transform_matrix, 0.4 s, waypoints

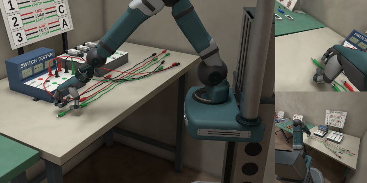R 612 103 23, 4 28 -96, 97 -23 -3, 19, tips 16 23 106, 17 71 108, 6 43 74. Base. Camera 203 1272 667, 10 -90 -43, -99 -11 -1
matrix: 0.231 0.972 0.036 0.612 0.932 -0.231 0.278 0.103 0.278 -0.031 -0.960 0.023; gripper: 0.019; thumb: 0.016 0.023 0.106; index: 0.017 0.071 0.108; middle: 0.006 0.043 0.074
base: 0.000 0.000 0.000

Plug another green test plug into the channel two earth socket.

matrix: 0.241 0.970 0.038 0.615 0.928 -0.241 0.285 0.105 0.285 -0.033 -0.958 0.018; gripper: 0.018; thumb: 0.017 0.025 0.106; index: 0.017 0.068 0.108
